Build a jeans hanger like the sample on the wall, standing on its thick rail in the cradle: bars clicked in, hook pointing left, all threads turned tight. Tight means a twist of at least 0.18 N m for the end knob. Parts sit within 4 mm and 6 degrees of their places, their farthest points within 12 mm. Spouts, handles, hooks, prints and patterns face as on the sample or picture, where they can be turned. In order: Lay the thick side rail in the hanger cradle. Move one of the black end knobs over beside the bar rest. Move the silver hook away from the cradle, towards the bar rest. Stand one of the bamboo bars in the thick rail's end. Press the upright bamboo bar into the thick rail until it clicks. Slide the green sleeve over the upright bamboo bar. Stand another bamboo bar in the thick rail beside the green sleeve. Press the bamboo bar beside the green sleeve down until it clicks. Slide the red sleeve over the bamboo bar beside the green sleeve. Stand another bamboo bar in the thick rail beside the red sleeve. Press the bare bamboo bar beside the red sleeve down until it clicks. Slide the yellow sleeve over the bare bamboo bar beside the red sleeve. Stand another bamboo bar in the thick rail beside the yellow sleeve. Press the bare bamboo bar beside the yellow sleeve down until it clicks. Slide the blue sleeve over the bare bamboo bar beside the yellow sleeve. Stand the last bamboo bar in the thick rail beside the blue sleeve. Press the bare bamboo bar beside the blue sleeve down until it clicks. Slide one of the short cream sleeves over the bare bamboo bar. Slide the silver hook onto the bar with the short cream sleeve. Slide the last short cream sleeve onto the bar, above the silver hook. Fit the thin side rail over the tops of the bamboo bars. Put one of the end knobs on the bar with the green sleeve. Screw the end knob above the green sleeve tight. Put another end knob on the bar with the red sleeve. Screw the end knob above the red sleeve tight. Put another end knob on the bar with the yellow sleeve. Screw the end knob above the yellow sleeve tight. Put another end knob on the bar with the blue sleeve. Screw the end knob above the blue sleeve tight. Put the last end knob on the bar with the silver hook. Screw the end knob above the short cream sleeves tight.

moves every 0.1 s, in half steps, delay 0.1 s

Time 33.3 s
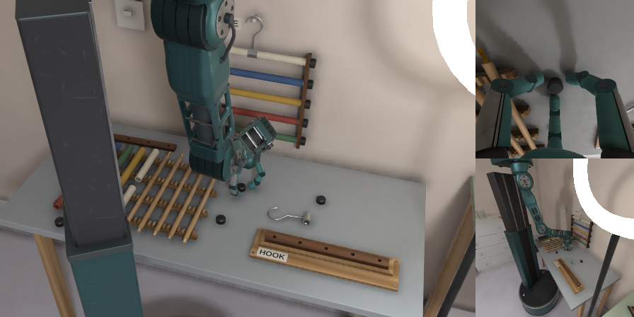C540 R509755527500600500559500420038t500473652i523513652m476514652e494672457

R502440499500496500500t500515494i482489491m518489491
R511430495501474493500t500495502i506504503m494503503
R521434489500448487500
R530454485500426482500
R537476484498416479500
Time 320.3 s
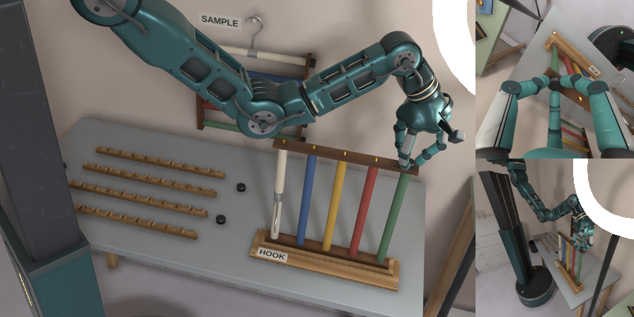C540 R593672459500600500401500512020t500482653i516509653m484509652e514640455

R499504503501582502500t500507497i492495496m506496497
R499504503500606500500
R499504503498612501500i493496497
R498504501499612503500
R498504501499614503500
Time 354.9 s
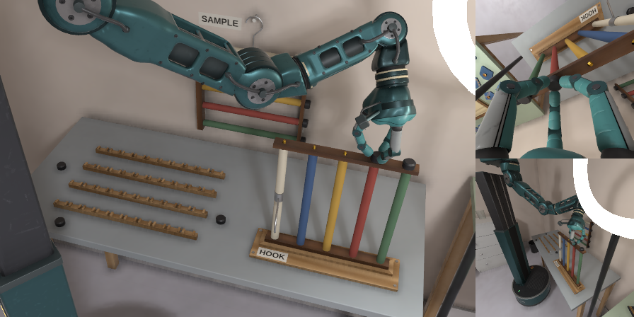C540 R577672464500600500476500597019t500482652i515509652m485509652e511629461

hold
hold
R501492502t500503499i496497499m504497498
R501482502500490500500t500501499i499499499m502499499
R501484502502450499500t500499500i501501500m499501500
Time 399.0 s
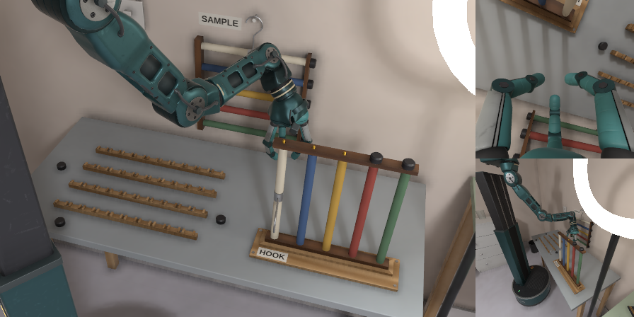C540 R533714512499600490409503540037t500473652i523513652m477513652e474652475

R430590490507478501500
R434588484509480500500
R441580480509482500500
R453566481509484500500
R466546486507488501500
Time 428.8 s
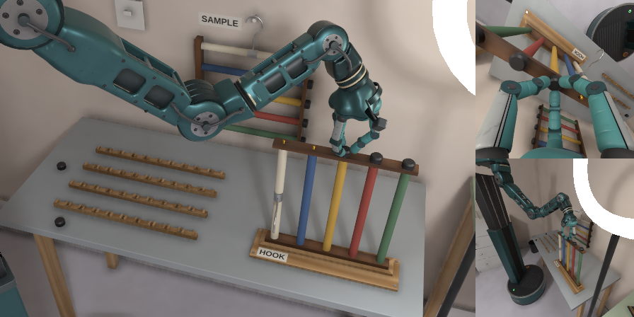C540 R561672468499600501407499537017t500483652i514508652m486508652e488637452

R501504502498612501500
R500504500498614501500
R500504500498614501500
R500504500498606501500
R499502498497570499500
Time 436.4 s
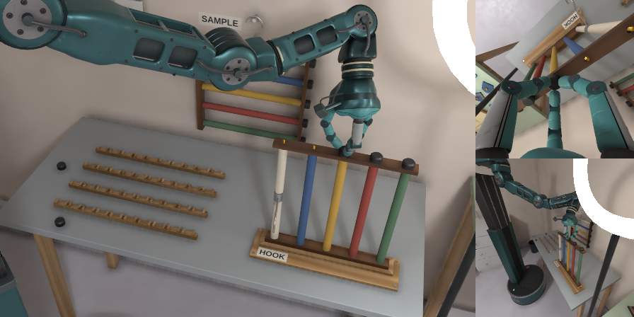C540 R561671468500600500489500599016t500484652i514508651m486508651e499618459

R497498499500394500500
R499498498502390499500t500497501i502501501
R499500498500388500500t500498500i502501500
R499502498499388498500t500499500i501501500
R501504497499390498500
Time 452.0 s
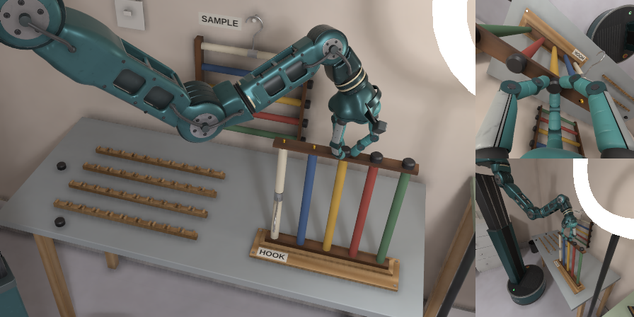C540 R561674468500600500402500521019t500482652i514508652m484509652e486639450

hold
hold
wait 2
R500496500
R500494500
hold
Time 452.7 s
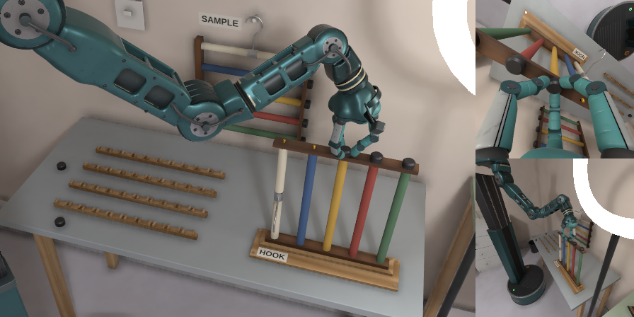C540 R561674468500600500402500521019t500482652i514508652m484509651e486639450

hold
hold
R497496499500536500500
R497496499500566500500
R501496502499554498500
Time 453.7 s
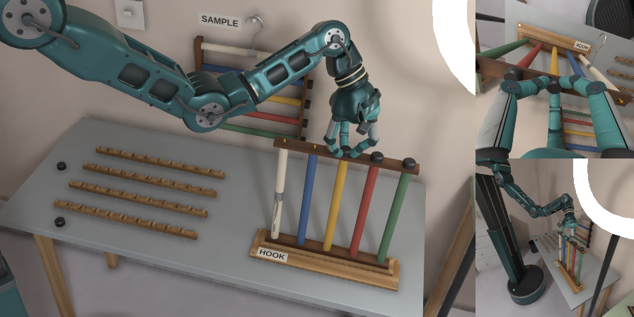C540 R561674468500600500414500551018t500482652i514508652m484509651e488636453

R500496500500556500500
hold
hold
hold
Rt500523487i474484481m526484481
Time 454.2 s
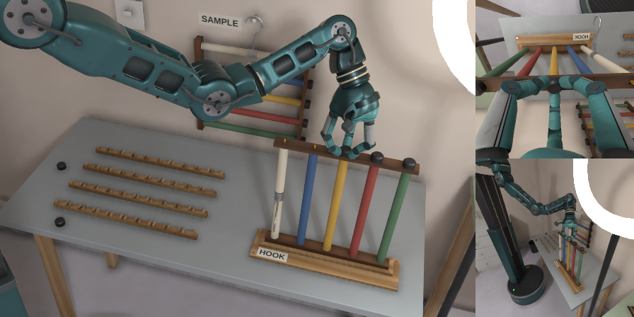C540 R562674468500600500433500574018t500482652i514508652m484509651e491632456

Rt500508496i490494495m510494495
Rt500499500i501500500m500500501
Rt500499500m499500500
Rt500499500i501501500m499501500
Rt500499499i501501499m499501499
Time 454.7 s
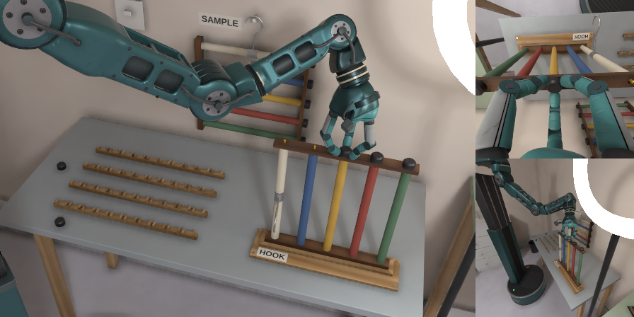C540 R561674468500600500434500575024t500480653i516509653m482510653e491632456

Rt500496499i505503499m496502499
Rt500496500i506503500
Ri504502500m497502500
Ri502501501m499501501
hold
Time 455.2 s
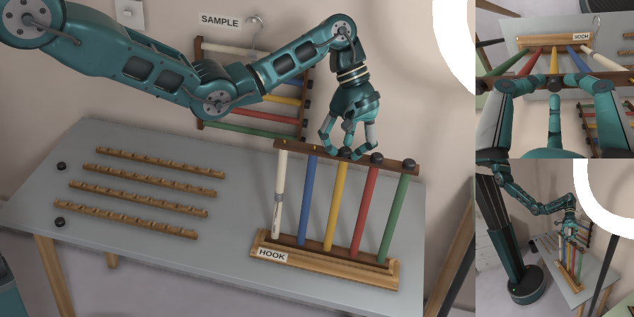C540 R561673468500600500434500575034t500475652i522513652m478513652e491632456

hold
hold
hold
R498502501
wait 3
Rt500505500i495497500m504497500
hold
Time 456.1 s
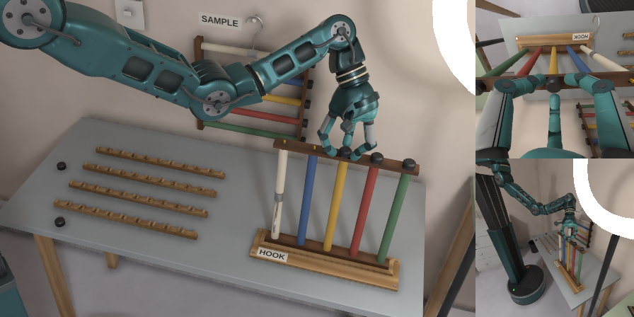C540 R561674468500600500434500575032t500476652i521512653m479512653e491632456

Rt500505500i495497500m505497500
Rt500499500i495497500m505497500
R500500500t500499500i495497500m505497500
Ri497498500m500500499
Rt500513495i486492492m514492492
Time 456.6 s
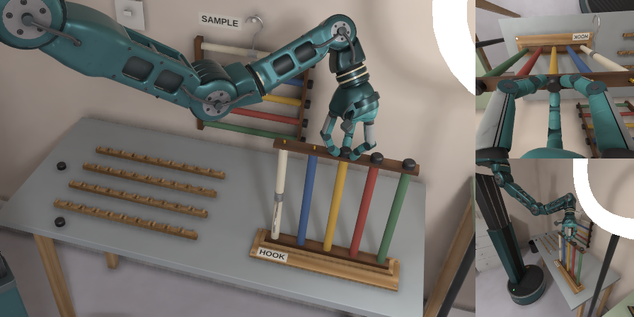C540 R561674468500600500434500575023t500478653i516509654m484509653e491632456

Rt500524488i473484480m527484481
Rt500525487i472484478m529483479
Rt500521489i475486482m526485482
hold
R500498500500502500500
hold
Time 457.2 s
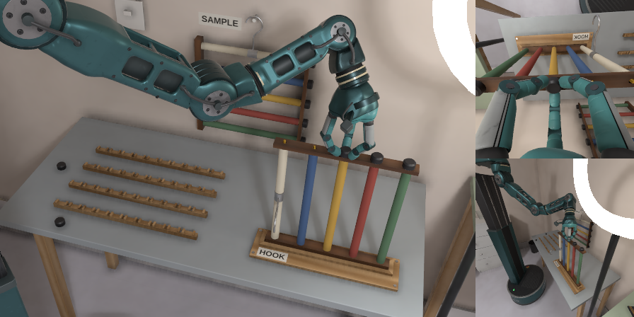C540 R561674468500600500434500575019t500481652i514508652m485509652e491632456

hold
R500498500500502500500t500524487i472484479m529483479
Rt500527484i469483475m532482475
R500498500500520500500t500529482i466481472m535480472
R500498500501550502500i466481472
R500496500500556500500i466481472
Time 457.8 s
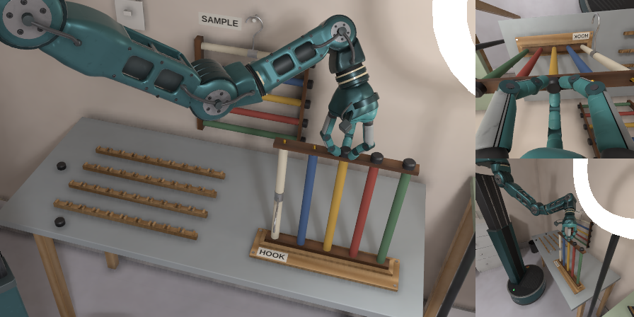C540 R561674468500600500442500581018t500481652i514508652m485508652e493629457

R499496498500534500500i466481472
R499496498
hold
R499496498500504500500
hold
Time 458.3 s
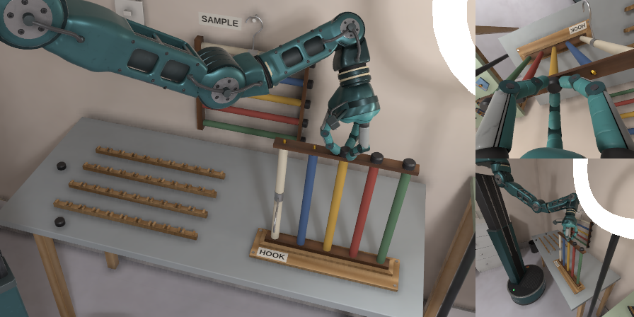C540 R561674468500600500459500591018t500481652i514508652m485509652e494627458

hold
Rt500515493i481490489m520489489
Rt500499500i499500500m501500500
Ri501500500m499500500
Rt500499500m499501500
R498500501t500499499i500500499m499501499
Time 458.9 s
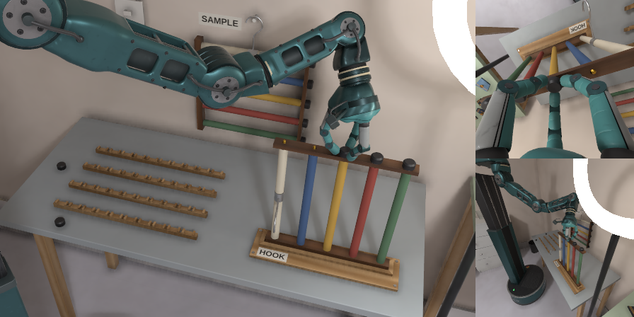C540 R561674468500600500460500592023t500479652i517510653m483510653e494626458

Rt500498499i501501499m499501499
Rt500495500i505503499m496502499
R500500500i506503500m496502500
Rt500498501
Ri502501501
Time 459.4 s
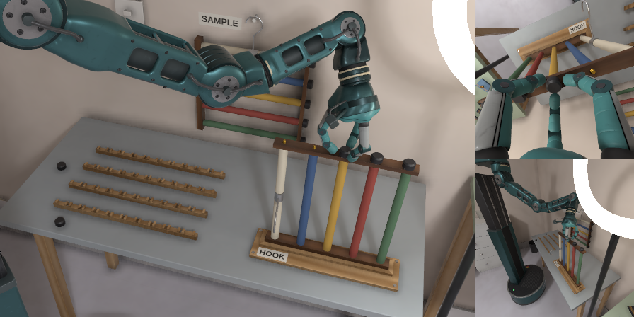C540 R561674468500600500460500592033t500474652i521512652m479512652e495626458

hold
hold
Ri499500500
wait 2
R500492500
R500484500
R500480500
R498482501500492500500
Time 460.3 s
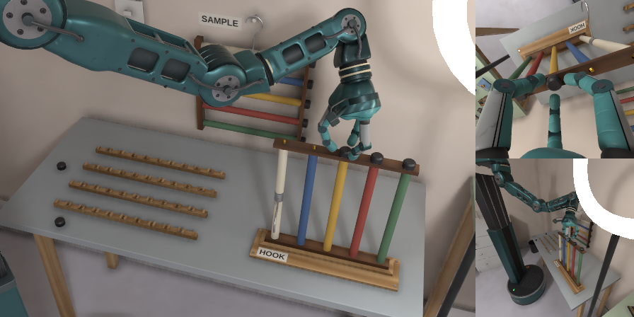C540 R561671468500600500460500592034t500474652i522513653m478512652e495625458

R498490501500454500500
R498498501500410500500
R499500498500386500500
R501500497500382500500
R501510497500382500500
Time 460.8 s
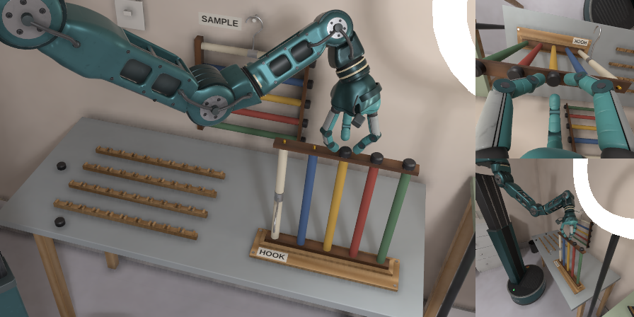C540 R561670468499600500409499542034t500474652i522513653m478512652e489636453

R501518497502390499500
R501514497501428497500
hold
hold
hold
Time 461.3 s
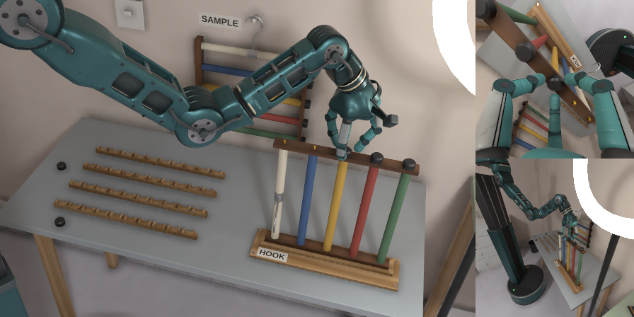C540 R561672468500600500400500490034t500474652i522513653m478512652e486641447

R500504500t500505500i495497500m504498501
R500508500
Rt500505500i495497500m504497500
Rt500505500i495497499m505497499
R500500500500502500500t500501500i499499500m505497500
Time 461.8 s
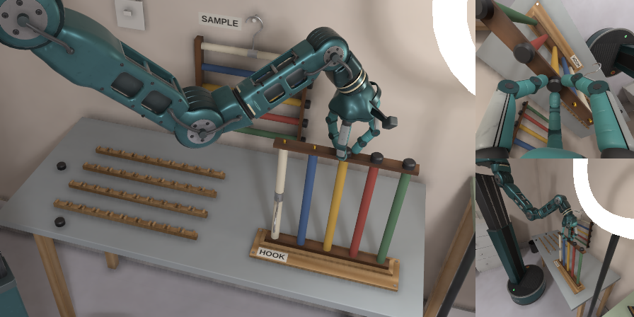C540 R561673468500600500400500491024t500479653i518510653m482510653e486641447

Rm502499500
Rt500512494i484491491m514492492
R500502500501508502500t500522489i473485483m524486483
R500502500501534502500t500523488i472484481m526485482
R501500502500558500500
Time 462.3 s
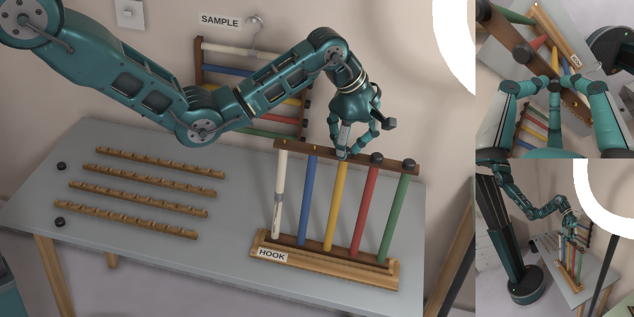C540 R561674468499600501400499501019t500481652i516509652m485508652e486640448

R501498502499546498500t500523487i472483480m526485481
R500498500500522500500t500525486i469482477m529483478
Rt500528483i466480473m532482475
Rt500530481i464479471m532482474
R502500499498508501500m531482475
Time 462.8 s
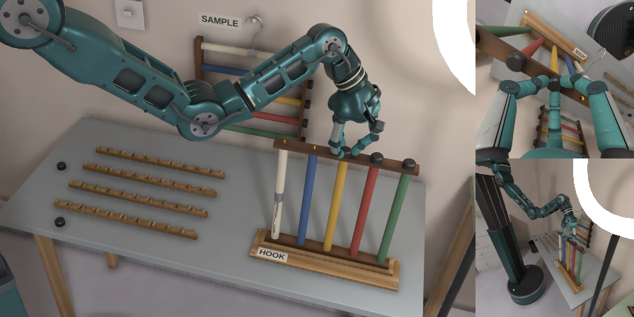C540 R561673468500600501402500521019t500481652i516509652m487508651e486639450

R500500500498536501500
R500500500500562500500
R500500500500552500500
R498506501498526501500t500524486i463477469m526485479
Rt500517491i470481477m524487482
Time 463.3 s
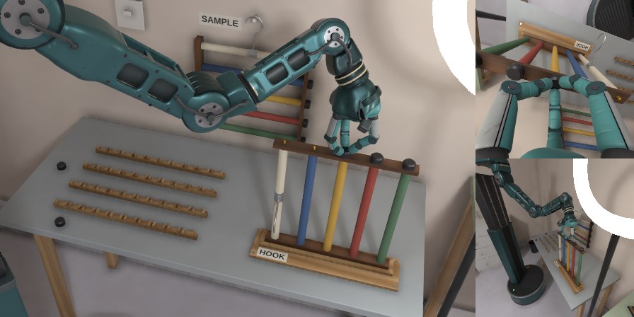C540 R562672468501600501413500550012t500487649i514508652m489506650e488636453

Ri471481477
Rt500515492i474484481m521488485
Rt500506497i488493494m509495495
Rt500499500i500500501m499500500
Ri501500500
Rt500498500i501501499m498501500
Rt500497500i501501499m498501500
Rt500494501i504502500m495503500
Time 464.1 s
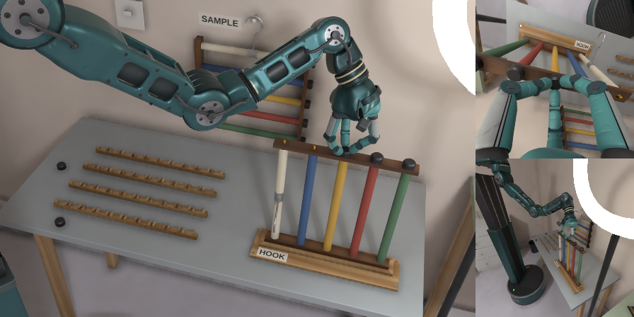C540 R562672468501600500414501551015t500486649i516509652m487507650e488636454

Rt500490502i506504500m492505501
Rt500489503i507504501m490506502
Rt500490503i504502501m494504502
Rt500498501i501500500m498501501
Rt500502500i499500500
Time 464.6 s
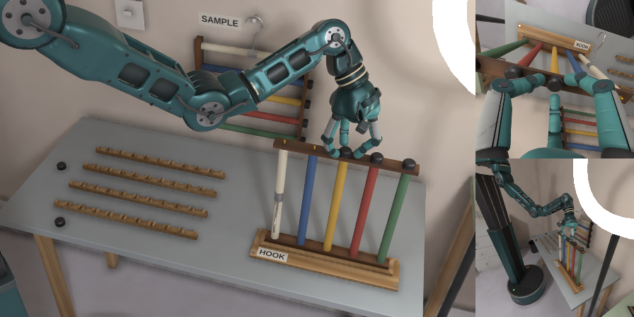C540 R562673468500600500414500551036t500473652i523513652m478513652e488636453

Rt500503500
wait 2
Rt500501500i499499500m501500500
Rt500505500i496498500m504498500
R499502498
Rt500505500i496498500m504498500
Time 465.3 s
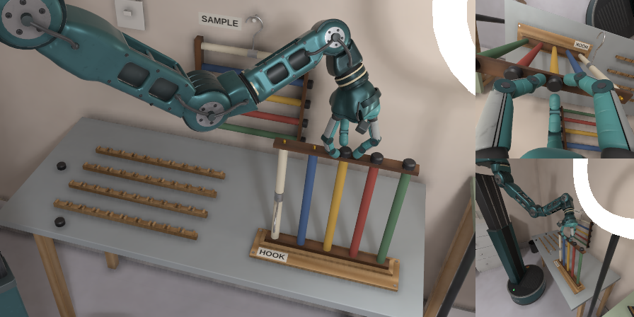C540 R561673468500600500414500551032t500476652i521512652m479512652e488636453

Rt500499500i496498500m504498500
Rt500499500i496498500m504498500
Ri498499500m504498500
Rt500504499i495497498m504498498
Rt500516493i481489489m518490489
Rt500526486i469482477m530483477
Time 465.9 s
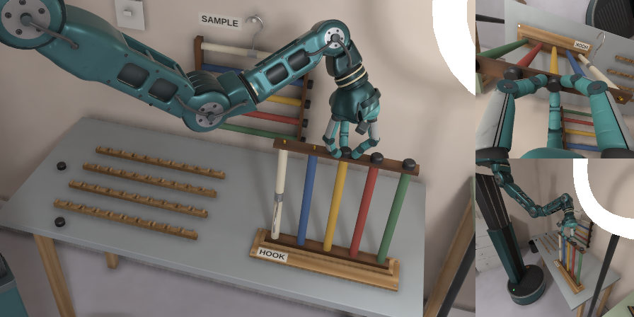C540 R561674468500600500414500551023t500478652i517510653m484509653e488636453

Rt500529482i466480471m534480472
Rt500528483i466481472
hold
R500498500500502500500i467481473
hold
hold
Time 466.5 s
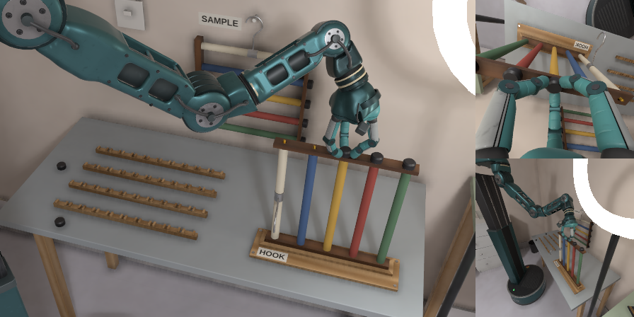C540 R561674468500600500415500552019t500481651i515508651m485509651e488636453

R500496500500504500500
R500496500500528500500
R500498500500556500500
R501498502500552500500
R500496500
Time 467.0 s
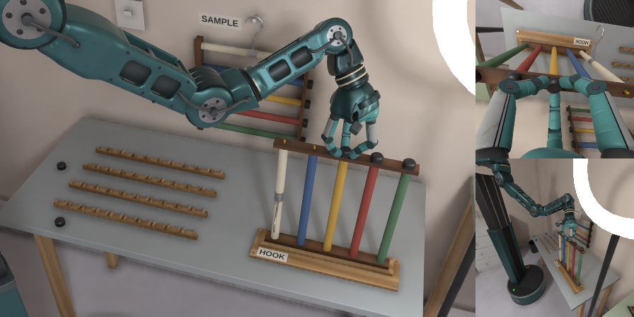C540 R561674468500600500426500567019t500481651i515509651m486508651e490634455

Ri467482473m531483475
hold
hold
hold
hold
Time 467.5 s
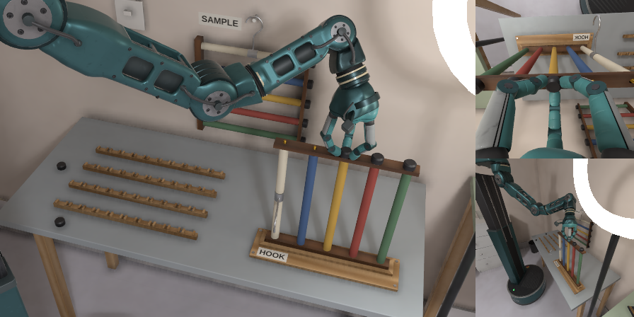C540 R561674468500600500433500574018t500479652i514508651m488507651e491632456

R498494501i467481473m529483476
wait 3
Rt500519491i478487486m519489488
Rt500503499i496498499m504498499
Rt500499500i501500500m499500500
Rm499501500
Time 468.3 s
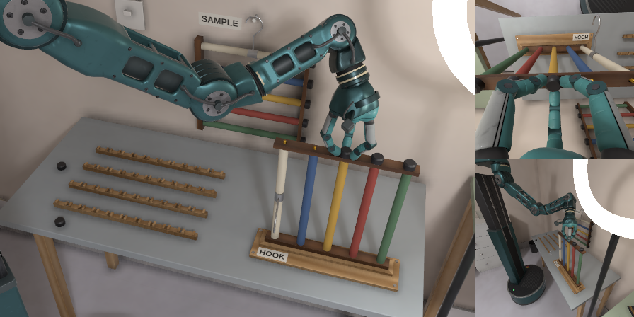C540 R561674468500600500433500574021t500477653i516509652m487508651e491632456

Rt500499499i501500499m499501499
Rt500498499i501500499m498501499
Rt500498499i501501499m498501499
Rt500499500
Rt500501500
Rt500502500
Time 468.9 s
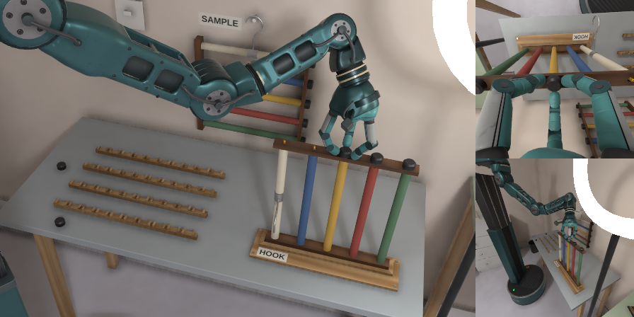C540 R561673468500600500434500575027t500475652i518511651m483510650e491632456

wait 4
R500502500
hold
R500502500
hold
hold
R500492500t500499500i501501500m499500500
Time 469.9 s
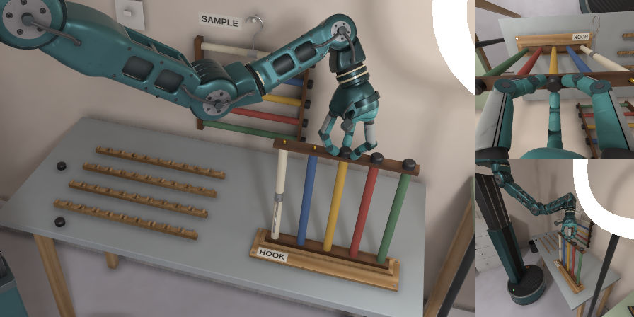C540 R561674468500600500434500575026t500477651i518511651m483510650e491632456

R500482500t500498501i504502501m495503502
R500466500t500497501
R497458504i503502501m495503502
R482452522500490500500
R464458545500478500500m498501500
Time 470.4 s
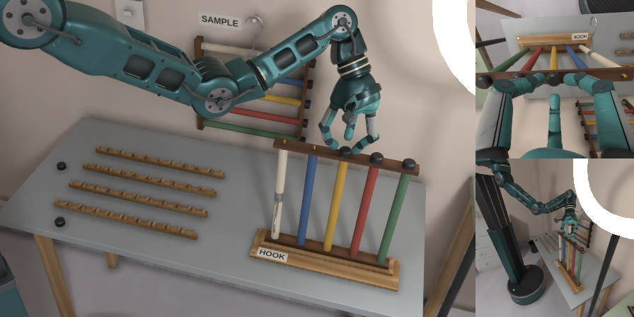C540 R561668468500600500434500575034t500474652i522513652m479512652e492630456

R445480568500468500500
R434502578500464500500
R428520579498462501500
R427528573498460501500
R424534567500460500500
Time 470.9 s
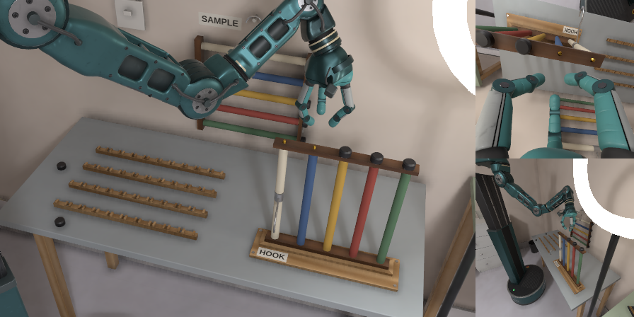C540 R546665486500600499414501552036t500474652i522513653m477513652e480639464

R422538559501460502500
R419542548501460502500
R416544538500462500500
R411548529500462500500
R411550522498460501500
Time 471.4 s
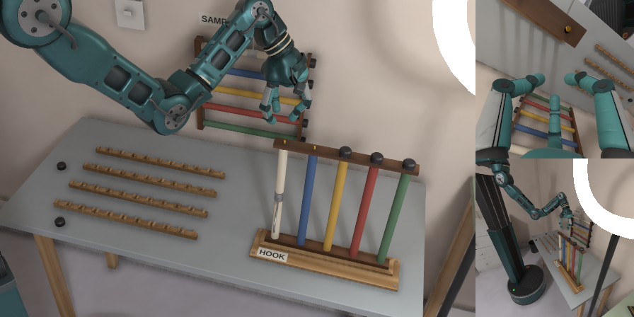C540 R525675499501600499402501519036t500474652i522513653m477513652e463651462

R411550515498460501500
R410552512500460500500
R409554510501460502500
R407554506499460503500
R409552505498462501500
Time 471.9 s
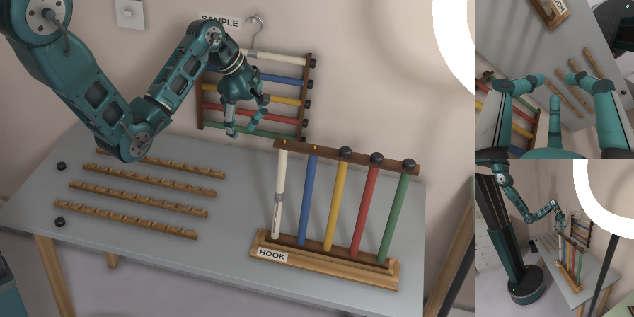C540 R501689502501600498401501483036t500474652i522513653m477513652e446660452

R406554505500462500500
R407554502501460502500
R406554500501460502500
R409552501501462502500
R407552502501462502500
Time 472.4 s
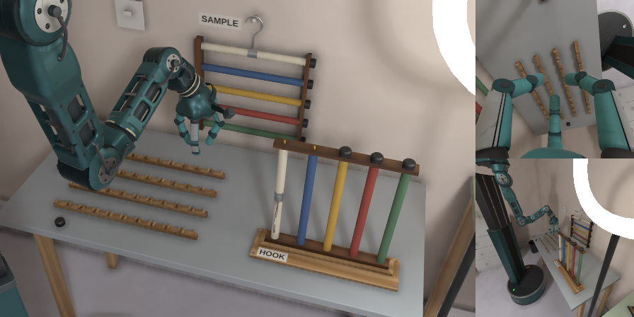C540 R480701503502600498412500453036t500474652i522513653m477513652e435664440

R408552499501460502500
R408552499501460502500
R408552499501460502500
R408552499501460502500
R409552497499460503500
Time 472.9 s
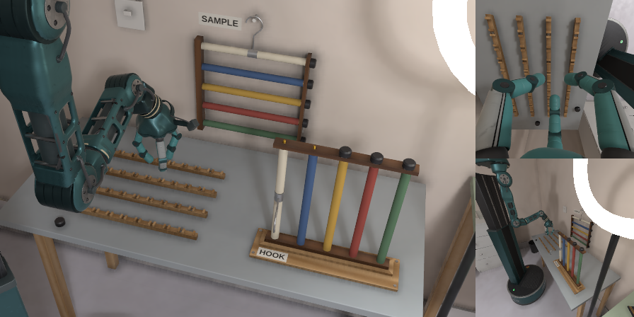C540 R456714503502600499433500426036t500474652i522513653m477513652e428665427

R409552497499462503500
R409552497501462502500
R410550498501460502500
R411550496502460504500
R411550496502460504500
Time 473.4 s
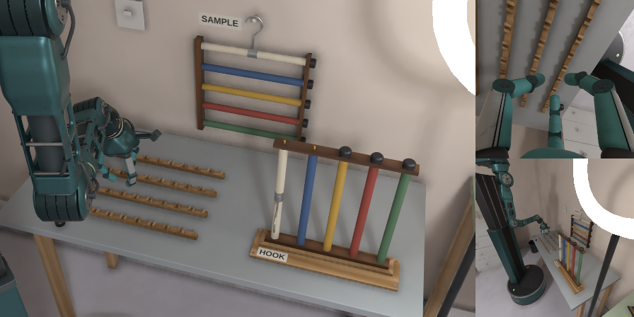C540 R432728502502600499463499407036t500474652i522513653m477513652e429665420

R411550496502462504500
R411548497502462504500
R420542497499466503500
R431536497499470503500
R453524499501480502500
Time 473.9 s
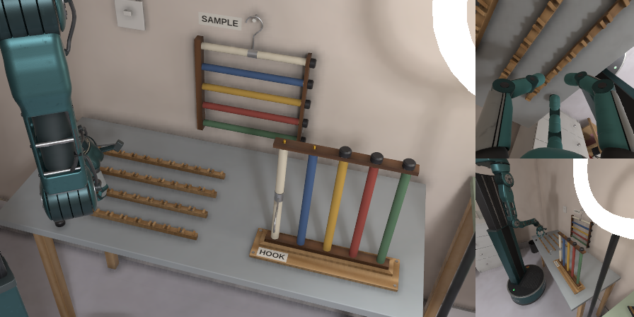C540 R408741500501600499499499400036t500474652i522513653m477513652e430665424

R470516499501488502500
R487506500501494502500
R496502500
hold
hold
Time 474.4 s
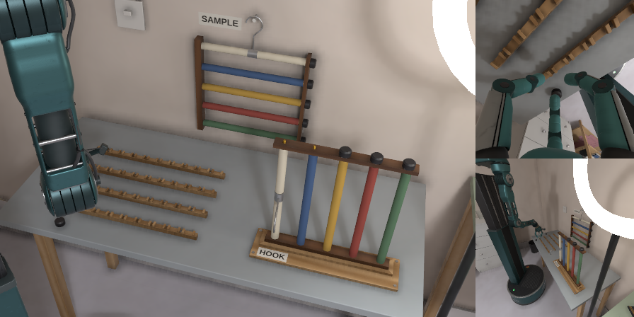C540 R403744500500600500507500400036t500474652i522513653m477513652e430665426

hold
B499500500
B490500500
B476500500
B465500500
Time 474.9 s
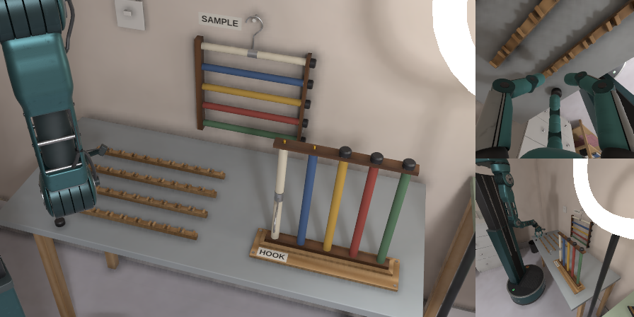C540 R400744498499600499507500400036t500474652i522513653m477513652e427665423

B464500501
B475500501
hold
hold
hold
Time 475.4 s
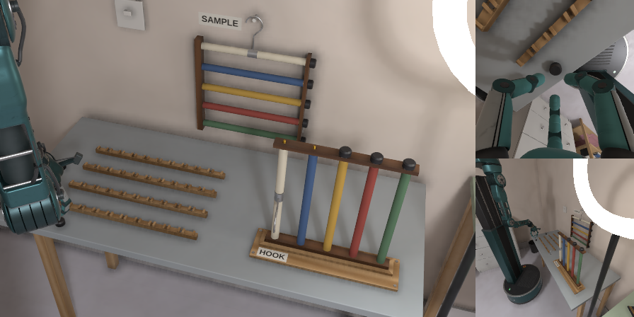C540 R390744491500600500507500400036t500474652i522513653m477513652e418665417

hold
hold
hold
hold
hold
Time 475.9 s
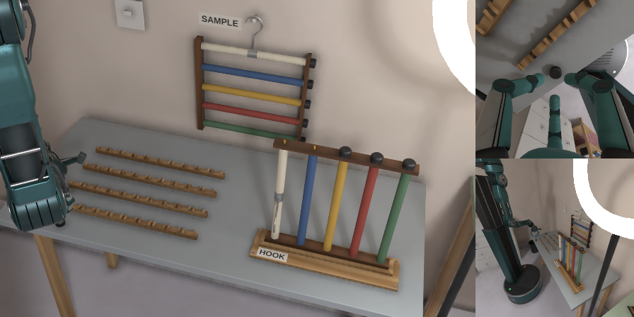C540 R391744491500600500507500400036t500474652i522513653m477513652e419665417

hold
R503508501
R499516498
R498528496
R499538498
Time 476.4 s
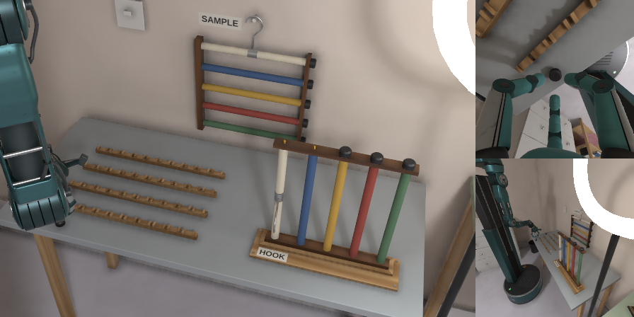C540 R391746491500600500507500400036t500474652i522513653m477513652e418665417

R502542499
R503540501
R502530499
R500520500
R499510498
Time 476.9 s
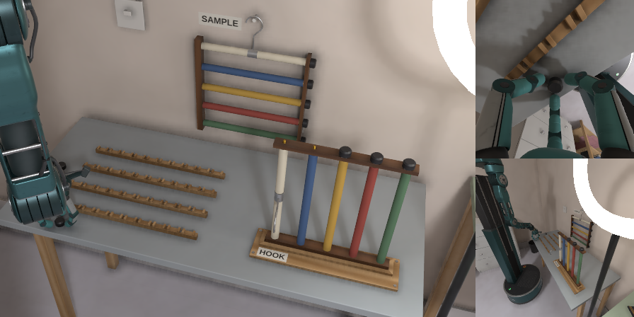C540 R392756491500600500507500400036t500474652i522513653m477513652e417665421

hold
Rt500499500
Ri501501500
Rt500502500i498499500m502499500
Rt500504500i496498500m504498500
Rt500504500
